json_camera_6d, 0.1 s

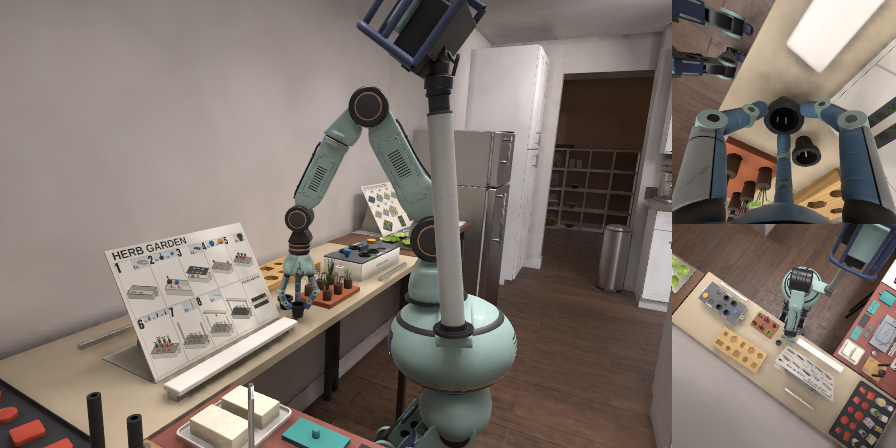R -110 228 1243, -4 98 19, -91 -11 39, 42, tips 0 -29 146, 25 15 146, -24 14 146. Base. Camera 517, 3 -98 -19
{"arm": {"position": [-0.110, 0.228, 1.243], "rotation": [-0.403, 0.163, -0.901, -0.914, -0.111, 0.389], "gripper": 0.042, "thumb": [0.000, -0.029, 0.146], "index": [0.025, 0.015, 0.146], "middle": [-0.024, 0.014, 0.146]}, "base": [0.000, 0.000, 0.000]}

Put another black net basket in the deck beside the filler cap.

{"arm": {"position": [-0.107, 0.189, 1.245], "rotation": [-0.411, 0.162, -0.897, -0.911, -0.112, 0.398], "gripper": 0.027, "thumb": [0.000, -0.021, 0.143], "index": [0.014, 0.008, 0.142], "middle": [-0.013, 0.008, 0.142]}, "base": [0.000, 0.000, 0.000]}
